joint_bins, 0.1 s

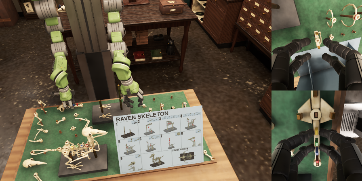R joints -7 -30 64 64 138 122 -34, 429 -153 34, 0 0 -100, -100 1 0, 6, tips 18 -11 146, 18 11 146, -18 11 146, -18 -11 146. L joints 0 22 40 53 111 142 19, 622 251 188, 8 21 -97, 18 96 23, 24, tips 18 20 147, 18 -20 147, -18 -20 147, -18 20 146. Torso joints 835. Base. Camera 1360 179 979, -72 8 -69, 14 99 -4

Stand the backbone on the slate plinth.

128 126 131 129 125 132 125 0 128 128 128 128 128 128 128 128 128 128 128 128 133 128 124 133 129 124 139 49 128 128 128 128 128 128 128 128 128 128 128 128 128 128 128 128
